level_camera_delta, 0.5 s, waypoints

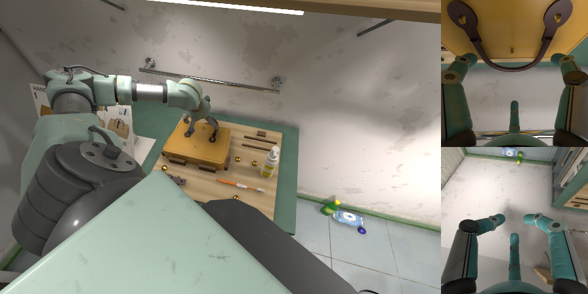R 526 271 61, 31 79 53, -76 -13 63, 38, tips 0 -27 147, 23 13 146, -23 13 146. L -72 570 590, 12 86 50, -95 24 -18, 131, tips 0 74 146, 65 -38 146, -62 -36 147. Base. Head 42 53. Camera 696, 0 80 60, 100 0 0

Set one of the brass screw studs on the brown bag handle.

R500500499500500500501t500500500i500500500m501501500 L547497382473454484465t500490501i479512500m519511500 B500500500 E499500
